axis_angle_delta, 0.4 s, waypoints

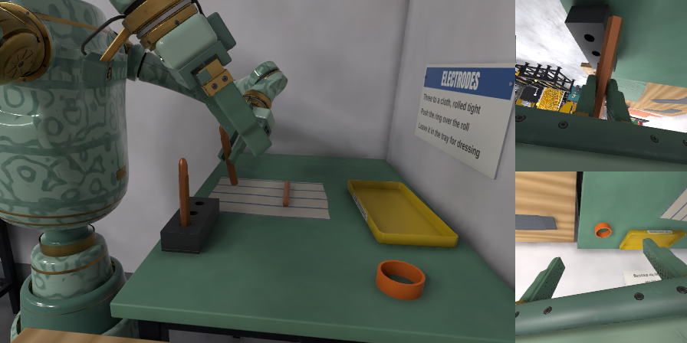R 449 -413 1115, 55 17 -82, -29 96 1, 110. L 417 -97 1001, -40 -57 -71, 86 -50 -9, 16. Base. Camera 457 -791 1184, 3 95 -30, 100 -2 3

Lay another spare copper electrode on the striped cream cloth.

right position: 0.0 0.0 0.0
left position: 4.5 4.9 -3.0; rotation: 0.89 -0.38 0.26 26.5; gripper: 0.0
base: 0.0 0.0 0.0
